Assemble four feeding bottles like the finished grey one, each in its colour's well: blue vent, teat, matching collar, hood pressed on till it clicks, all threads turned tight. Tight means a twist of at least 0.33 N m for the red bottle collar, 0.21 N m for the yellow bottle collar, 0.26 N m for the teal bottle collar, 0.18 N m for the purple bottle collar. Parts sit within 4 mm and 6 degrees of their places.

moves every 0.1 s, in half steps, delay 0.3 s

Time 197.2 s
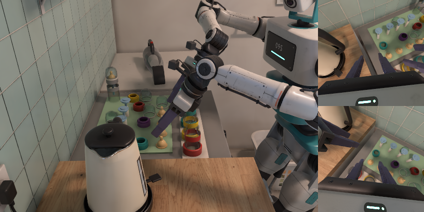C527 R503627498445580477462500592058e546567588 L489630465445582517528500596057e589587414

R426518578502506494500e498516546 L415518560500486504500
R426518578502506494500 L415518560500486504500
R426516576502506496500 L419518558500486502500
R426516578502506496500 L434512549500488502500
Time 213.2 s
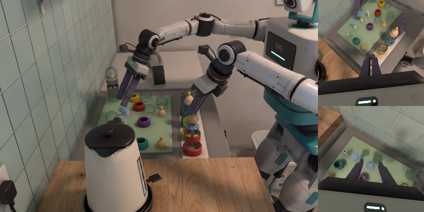C527 R456637527454587481463500593058e543580590 L522625481464587535569500572006e599585407

R498534502500500502500 L502520500
R500538500 L500520500
R500526500 L500514500
R500514502 L500508500
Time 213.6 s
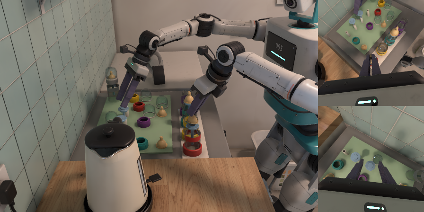C527 R456641527454587482463500593058e543582590 L522628481464587535569500572006e599586407

hold
hold
R500500500500500500479 L500502500500500500519
hold
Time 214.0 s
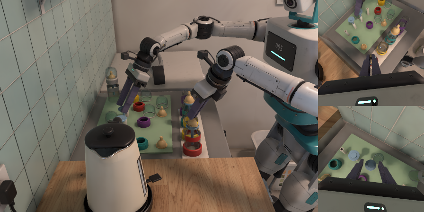C527 R456645527453586482463500593058e543583591 L522629481464587535569500572006e599586407

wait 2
L500500500
hold
R500496500 L500496500
R500484498 L500480500
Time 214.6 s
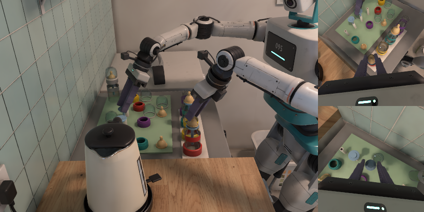C527 R456645528453586482463500593043e543583591 L522630481464587535569500572025e599587407

R500468498500500500494 L496464500500498500500
R500446500 L476462505498490498500
R502428502 L452474508496482496500
R514414505 L431508514494474494500
